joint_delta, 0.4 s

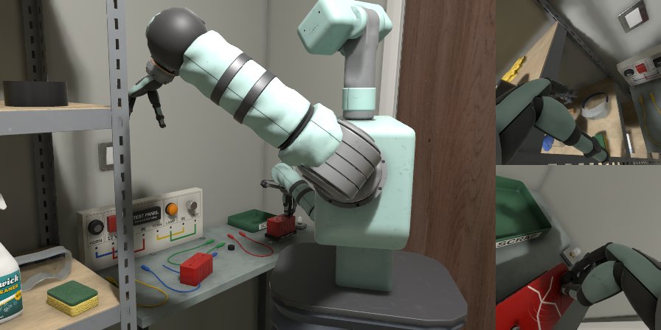R joints -1 21 47 107 28 -124 97, 205 -640 98, 0 0 -100, -27 -96 0, 13, tips 17 25 104, 18 55 105, 4 48 103. L joints 124 38 -85 86 119 -96 105, 486 -19 480, 0 0 -100, -100 0 0, 81, tips 13 10 103, 18 -89 104, 3 -90 105. Torso joints 361. Base. Camera 36 862 564, 21 -96 -18, -98 -22 2

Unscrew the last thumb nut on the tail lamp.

R312599461528701792146487t497528488i498480492m500500501 L498497500494499500496500 B500500500
